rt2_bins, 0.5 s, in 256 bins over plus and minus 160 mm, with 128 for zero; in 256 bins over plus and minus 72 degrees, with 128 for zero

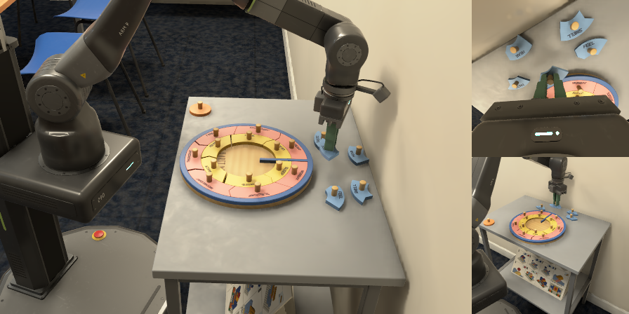R 643 142 72, 0 0 -100, -4 -100 0, 12. Camera 747 -783 681, -27 77 -59, 94 34 2

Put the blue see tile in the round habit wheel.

0 93 108 129 128 128 204 236
